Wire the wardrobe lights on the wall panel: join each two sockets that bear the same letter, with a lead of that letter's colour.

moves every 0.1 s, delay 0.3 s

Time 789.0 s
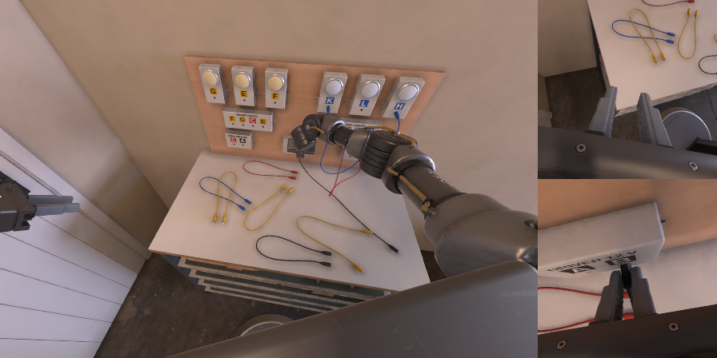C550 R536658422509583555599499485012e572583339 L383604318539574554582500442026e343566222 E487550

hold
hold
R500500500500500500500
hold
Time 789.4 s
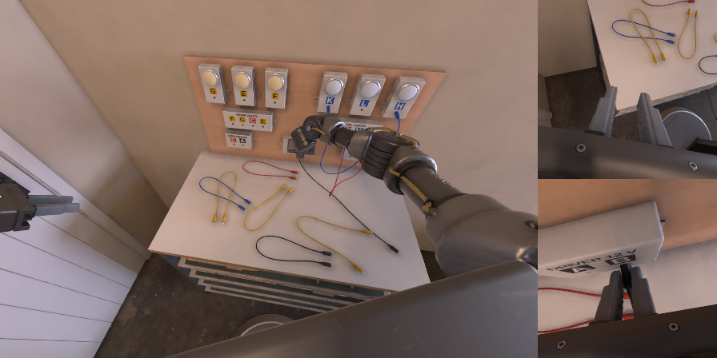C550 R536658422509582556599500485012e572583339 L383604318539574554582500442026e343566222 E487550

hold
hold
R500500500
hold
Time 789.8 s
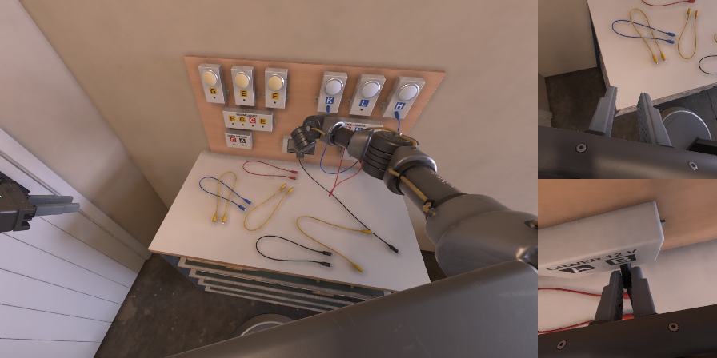C550 R536658423509582556599500485012e572583340 L383604318539574555582500442026e343566222 E487550

hold
hold
R500500500500500500513
hold
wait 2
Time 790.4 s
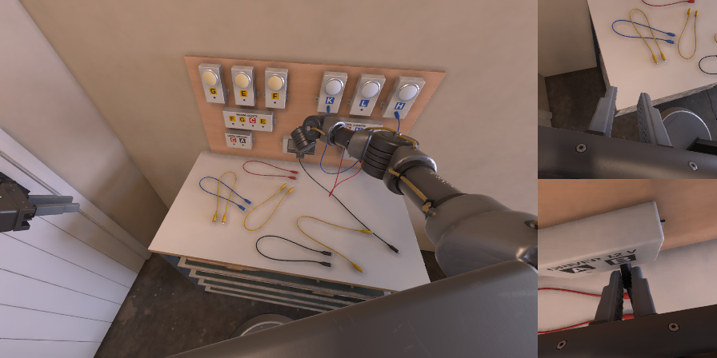C550 R536658422509582556599499485012e572583339 L383604318539574555582500442026e343566222 E487550

hold
hold
R500498498
R499492490498500500500
R497484479498497500500
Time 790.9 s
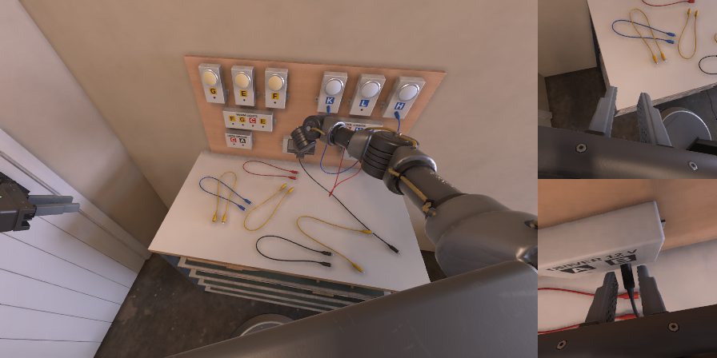C550 R536658422509582556599500485025e572583339 L383604318539574554582500442026e343566222 E487550

R493479463499488500500
R489478449500478500500
R489481438500470500500e556496486
R490485433500465499500e555495483
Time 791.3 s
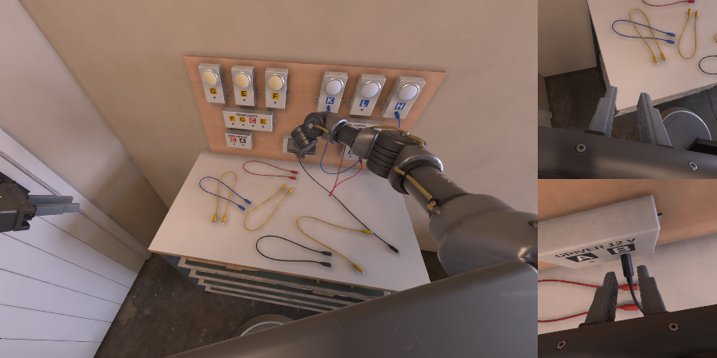C550 R535654417507583555599499488025e576583339 L383604318539574554582500442026e343566222 E487550

R492490430500464497500e551494482
R494491429502464496500e547495480
R497491428503464496500
R499492427503463496500
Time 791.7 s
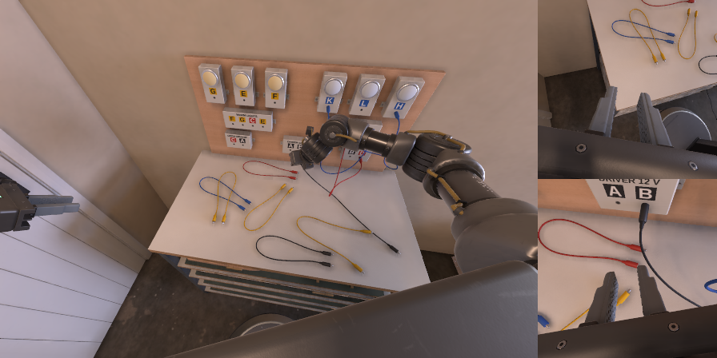C550 R531647394486583554596498527025e596581335 L383604318539574555582500442026e343566222 E487550

R502493429504461497500
R505494431504458498500
R510495438503456500500
R514496446503455501500
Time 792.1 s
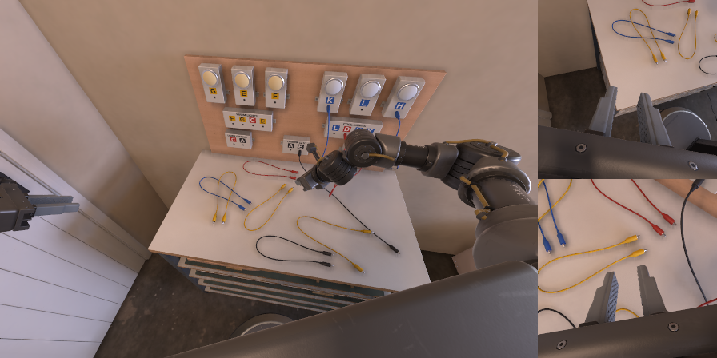C550 R530643366467582546572491568025e613580326 L383603318539574554582500442026e343566222 E487550

R519498455502454502500
R522499460501454502500e526482477
R527501466500454502500e516481487
R530502472499454502500
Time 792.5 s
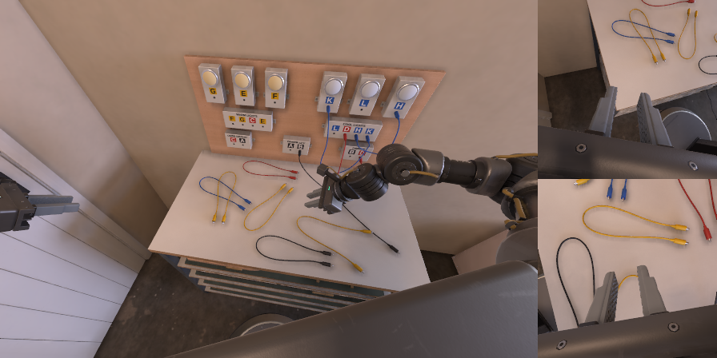C550 R534642343446581525523486596025e630577313 L383603318539574555582500442026e343566222 E487550

R534504476498454502500
R537505480497454502500
R541508481497454501500
R543511484497454500500e476493529
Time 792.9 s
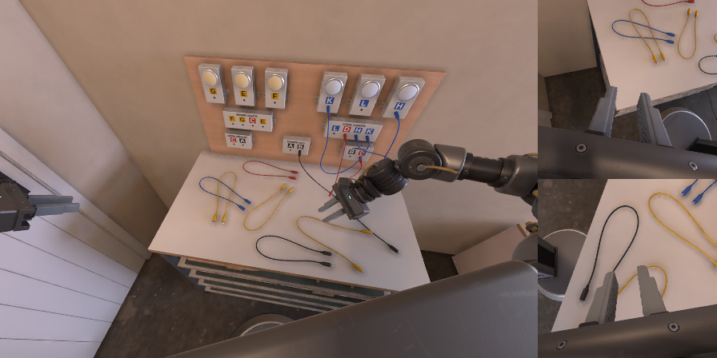C550 R547642330441579484456486589025e637570307 L383604318539574555582500442026e343566222 E487550

R547515485497454499500e470485536
R551517488497454498500e464477540
R556522492497454497500e458475539
R561526495498454496500e455479537
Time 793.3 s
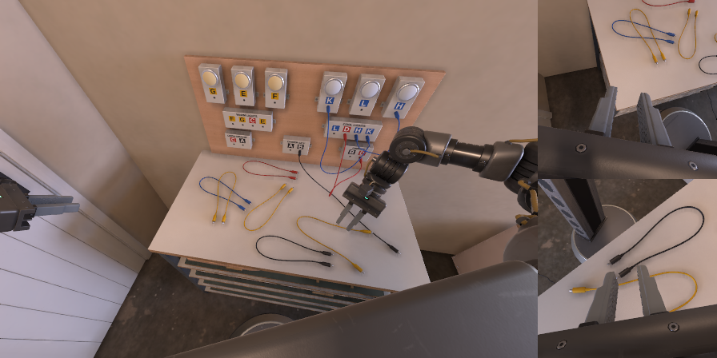C550 R561646323457578454417487555025e632569313 L383604318539574555582500442026e343566222 E487550

R565531499500454495500
R568533502501455494500
R567534503501456494500
R563533504501459495500
